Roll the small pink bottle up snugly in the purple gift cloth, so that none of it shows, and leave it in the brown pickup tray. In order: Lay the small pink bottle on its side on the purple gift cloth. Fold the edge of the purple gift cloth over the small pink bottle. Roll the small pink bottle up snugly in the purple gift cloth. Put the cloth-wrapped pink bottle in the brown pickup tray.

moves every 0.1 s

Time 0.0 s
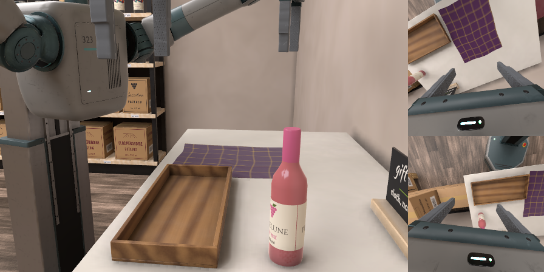C514 R477504383500600500541500591128e393426371 L557504494500600500541500591128e539452576

R499499501 L499499501
B496503506
B487510520
B475519537
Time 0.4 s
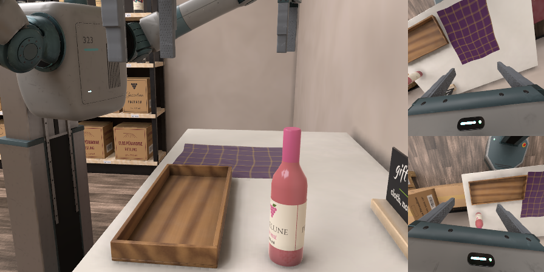C514 R480505388500600501537499593128e395426374 L556504502500600501537499593128e536451582

B464526551
B459530558
B459531559
B464527552
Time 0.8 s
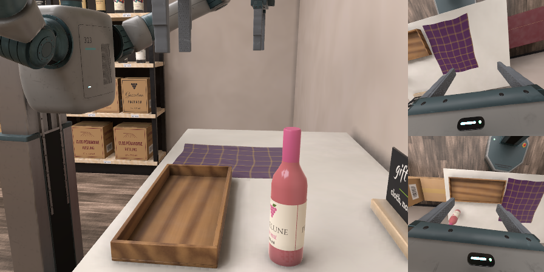C514 R488503426500600500520500598128e407426392 L543503551500600499520501598128e512451622

B474519538
B487509521
hold
hold
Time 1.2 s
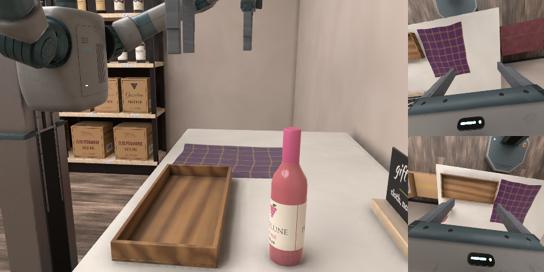C514 R490504434500600500515500599128e413426401 L539504562500600500515500599128e500452636

hold
hold
hold
hold
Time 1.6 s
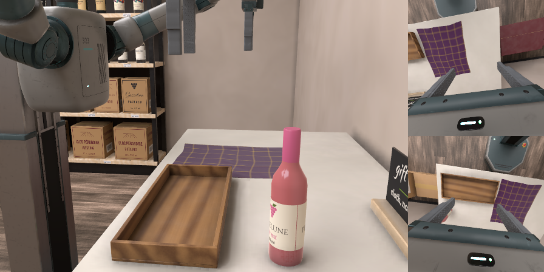C514 R490503434500600500515500599128e412426400 L539504562500600500515500599128e500451636

hold
hold
hold
hold
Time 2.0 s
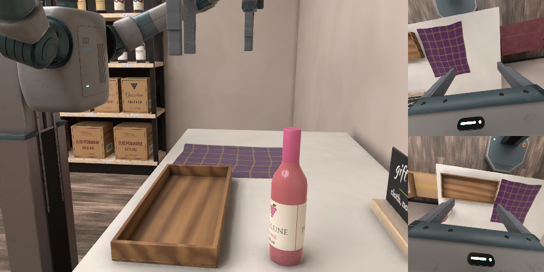C514 R491504434500600500515500599128e412426400 L539504562500600500515500599128e500452636

hold
hold
hold
R499499499
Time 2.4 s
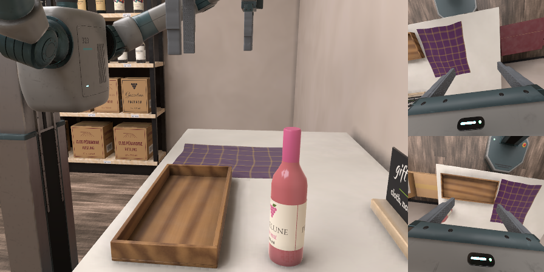C514 R490504434500600500515500599128e412426400 L539504562500600500515500599128e500451636

R499499496500501499500
R498498493499501499500
R497496490499502498500e494499499
R496495487499503497500e491499499
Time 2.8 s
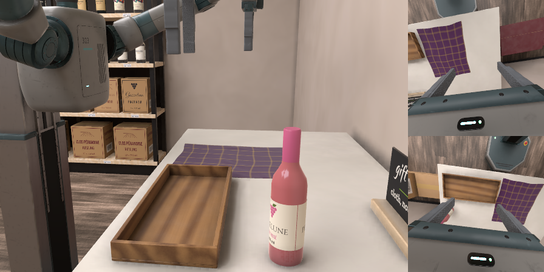C514 R490503431501600500517500599128e411426400 L539504562500600500515500599128e500451636

R496495484498503496500e488499498
R495495480498504496500e486501497
R494495477498504496500e484501496
R493494474498505495500e481502496
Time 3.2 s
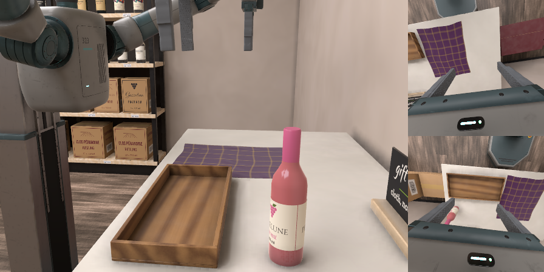C514 R489502424506600498521501598128e405427398 L539504562500600500515500599128e500452636

R492494472497505495500e479502495
R491494470497505494500e476504495
R489495468497505494500e475505494
R488495466497506494500e473507493
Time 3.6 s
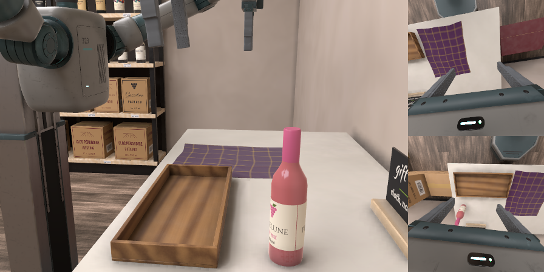C514 R486500414513599494527502596128e396428396 L539504562500600500515500599128e500452636

R487496464498506493500e472508493
R486497463498507493500e471510493
R485499463498507493500e470512492
R484501463498507493500e470515492
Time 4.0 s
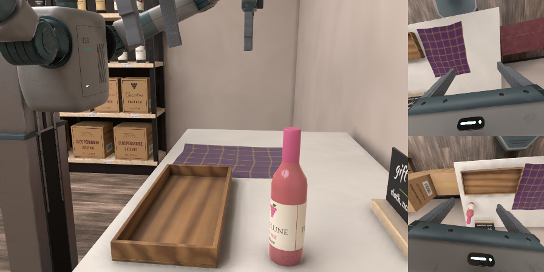C514 R481500401520598491535501594128e385432393 L539504562500600500515500599128e500452636

R484502463498506493500e470517492
R484505464498506493500e471519491
R484506465498506493500e471521491
R484509467498505493500e472523491
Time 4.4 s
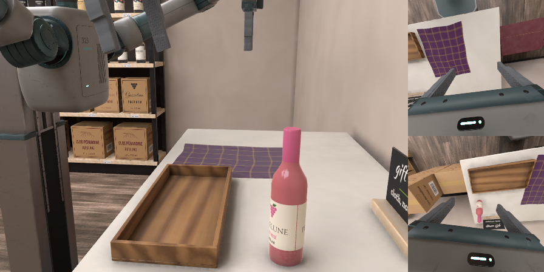C514 R476502388528595488541499591128e374439390 L539504562500600500515500599128e500452636

R485511469499505493500
R486514471499504493500
R488516473499504493500
R491518475499503494500e481530490
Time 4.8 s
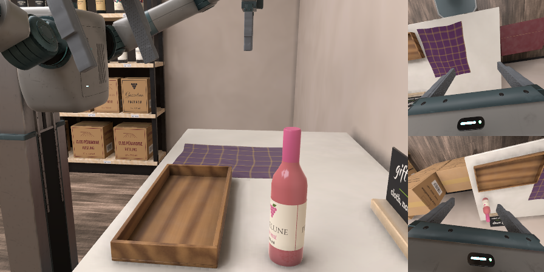C514 R472507378535593486545496589128e364449387 L539504562500600500515500599128e500452636

R493519478500502494500e485534489
R496521482500501494500e487536488
R499521485500501494500e490536489
R502522488499500494500e493536489
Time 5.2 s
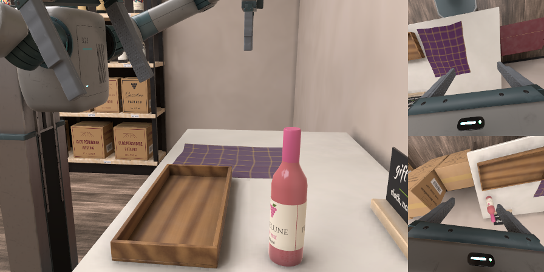C514 R471514371542590486546492588128e358460384 L539504562500600500515500599128e500452636

R505522491499499494500e497537489
R508521494499498494500e499537489
R511520497499498494500e503534490
R514519499499497495500e506533490
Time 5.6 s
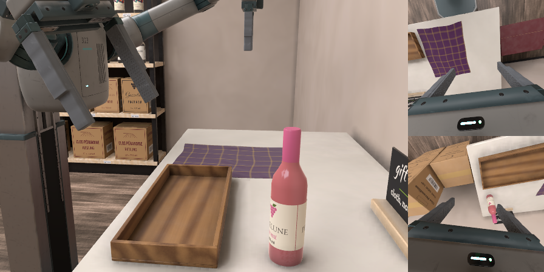C514 R474522369548586486543490589128e357472380 L539504562500600500515500599128e500452636

R517518502499497495500e508532490
R519516504498496495500e510529491
R520514506498496495500e511527492
R521512508497495495500e514527492
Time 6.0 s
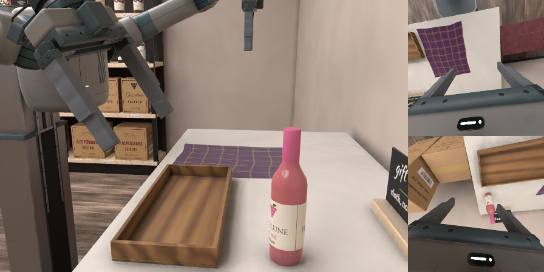C514 R481528370554583487539489592128e359482378 L539504562500600500515500599128e500452636

R522510509497495495500e515526492
R523508511497494495500e516521493 L499499501
R523506511497494495500e516517494
R523505512496494495500e517514495
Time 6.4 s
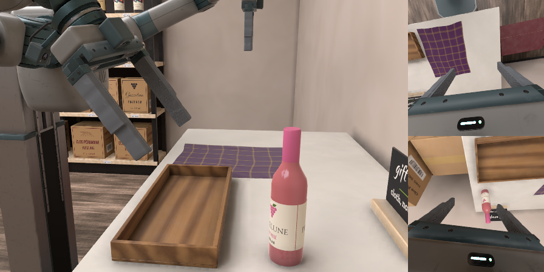C514 R489531373559580488532490594128e364489375 L539504562500600500515500599128e500452636

R523502512496495495500e517515494
R522501513496495496500e518512495
R520499512496495496500e518510495
R519498512496495496500e517508496
